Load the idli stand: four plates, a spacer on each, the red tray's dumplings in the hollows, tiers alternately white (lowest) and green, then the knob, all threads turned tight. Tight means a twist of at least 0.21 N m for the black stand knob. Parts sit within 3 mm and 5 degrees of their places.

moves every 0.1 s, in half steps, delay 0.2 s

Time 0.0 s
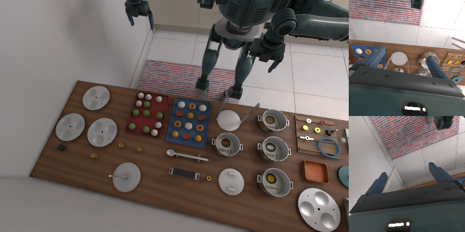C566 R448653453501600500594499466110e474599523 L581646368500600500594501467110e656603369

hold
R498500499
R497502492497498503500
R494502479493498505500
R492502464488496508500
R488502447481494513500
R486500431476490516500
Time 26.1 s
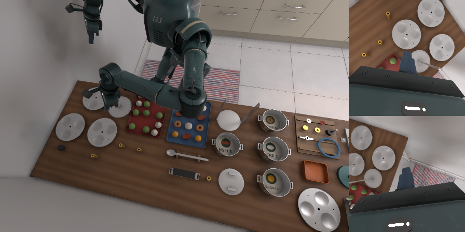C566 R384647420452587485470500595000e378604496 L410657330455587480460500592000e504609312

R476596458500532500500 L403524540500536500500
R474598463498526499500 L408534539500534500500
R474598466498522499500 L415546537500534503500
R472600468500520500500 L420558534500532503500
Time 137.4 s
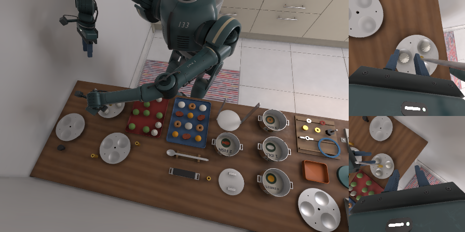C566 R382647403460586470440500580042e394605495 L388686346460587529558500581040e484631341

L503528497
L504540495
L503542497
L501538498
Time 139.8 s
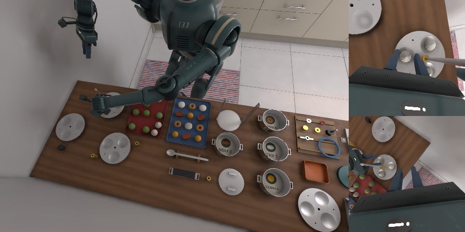C566 R383646397460586470441500580019e393602490 L389692345459586529558500582040e485635341

R516482391500504500500 L542492409501460498500
R515486388500504500500 L539508398500452500500e552486453
R515490388e521476388 L537512397500452500500e546484463
R514498390500502500500 L537512394500452500500
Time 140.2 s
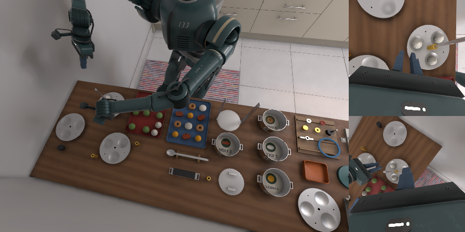C566 R386642375459587472443500582000e393592468 L397686329454587519538500592013e495630329

R513510389 L538512393500450500500
R512534396499504502500 L540514394500450500500
R511552406 L539514395500450500500
R509572417 L539512395500450500500
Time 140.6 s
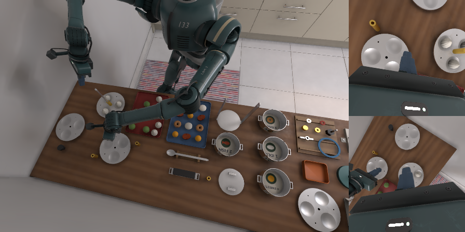C566 R389643351459587473444499583000e397590444 L405688307450586502503500600000e504627322

R506586426500502500500 L540512394500450500500
R504594437 L540512400500452500500
R505600443 L538512408500456500500
R504602447499502502500 L528510432498466499500
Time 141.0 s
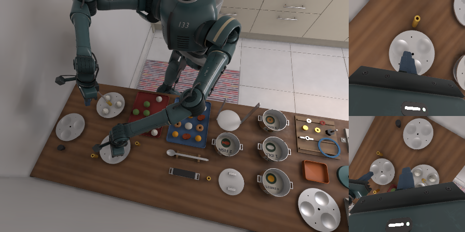C566 R391658334458587474446499584000e403598425 L414691285452586484468499595000e508627319

R505602449 L517506454498478499500
R504598450 L507502477500488500500
R503590454500502500500
R501570466
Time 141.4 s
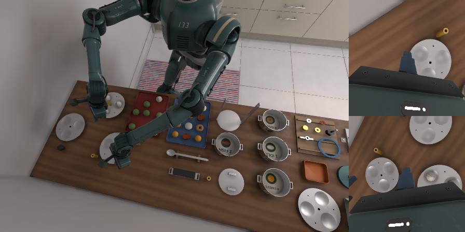C566 R392679323458587474447499585000e408611412 L419693271457587474448500585000e508628320

R500548476
R496524489 L500500500
hold
hold
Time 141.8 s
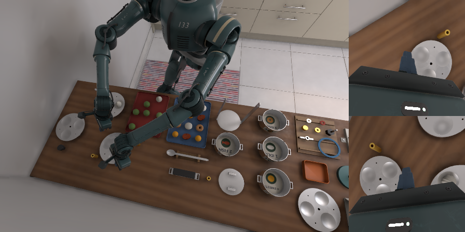C566 R393692316458587474447499585000e417624403 L419693271457587474447499585000e507629320

R500500500
R500500500
R500502500 L502502501
R503512500 L504512501
R508524499 L507524501
R511538499 L509540502
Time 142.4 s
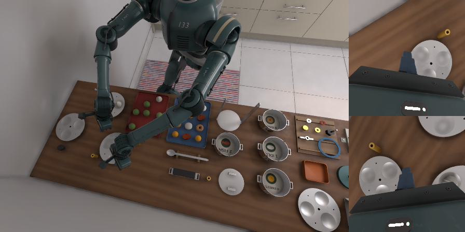C566 R393693315458587474447500585000e417625403 L419693271457586474447499585000e508629320

R508544499499500502500 L509548502
R506540500 L506542502
R504528498 L502530501
R503516497 L497514503500502500500
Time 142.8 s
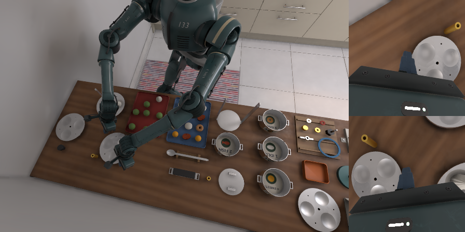C566 R395701315457586474447500585000e418629402 L421701272457587474447499585000e508632320

R504506493 L496506507
R506500490 L494500510
R509498487 L492498515
R509500487 L491498513
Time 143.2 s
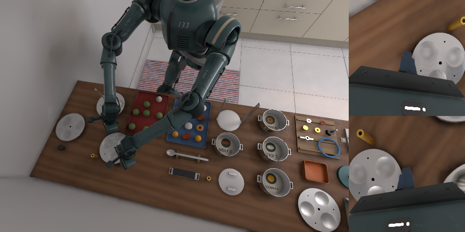C566 R396704314457586474447500585000e420632401 L421704273457587474448499585000e508635320

R509496487 L490496515500500500500
R513480488 L488482516
R516460490 L491462519
R530438499497500497500 L503440524503506503500
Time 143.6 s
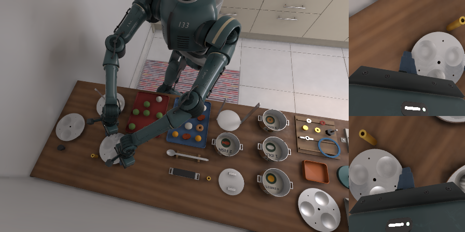C566 R396703313456586475448498585000e424634399 L420704274458587472447501585000e508634320

R550428509497502497500 L518430531503508503500
R574432522495506496500e481422513 L535434542504512501500
R590448534495510496500e489428512 L549450553504516501500e579448474
R594454545497514497500 L549456562504520501500
